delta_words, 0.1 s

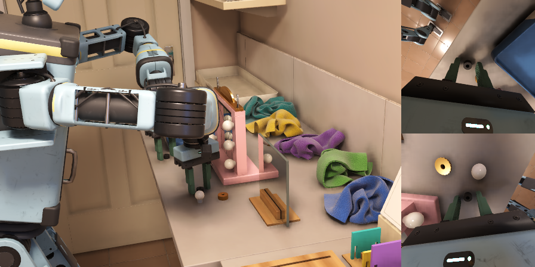R -40 572 1192, 1 100 0, -85 1 -52, 37. L -144 574 1443, 0 100 0, 78 0 62, 37. Base. Camera 586, -2 33 94, 100 6 0

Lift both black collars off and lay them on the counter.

R right 1 up 37 away 1 tipaway 0 L right 1 up 39 away 1 cw 2 B500500500
